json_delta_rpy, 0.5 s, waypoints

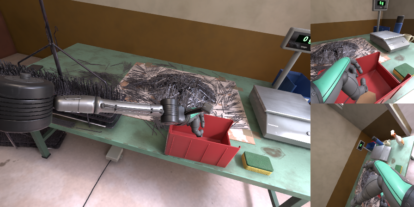R 401 -315 584, 81 59 -6, 54 -78 -31, 96, tips 15 -12 123, 21 106 124, 4 106 125, -13 107 122, -28 104 102. L 596 -245 98, 4 -58 -82, -99 8 -10, 6, tips 18 -32 107, 18 -62 108, 6 -44 73, -10 -41 65, -22 -39 60. Camera 120 -131 537, 79 13 -60, 24 -96 11

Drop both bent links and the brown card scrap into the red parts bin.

{"right": {"position": {"x": 0.1, "y": 0.2, "z": -0.1}}, "left": {"position": {"x": -3.3, "y": 23.6, "z": 61.0}, "rotation": {"roll": 0.5, "pitch": -0.6, "yaw": 0.1}, "grip": 0.34, "thumb": {"thumb_x": -3.1, "thumb_y": 19.6, "thumb_z": 7.0}, "index": {"index_x": -2.8, "index_y": -21.7, "index_z": 8.1}, "middle": {"middle_x": 0.0, "middle_y": 0.0, "middle_z": 1.0}, "ring": {"ring_x": 0.0, "ring_y": 0.0, "ring_z": 1.0}, "little": {"little_x": 0.3, "little_y": 0.0, "little_z": 0.2}}}
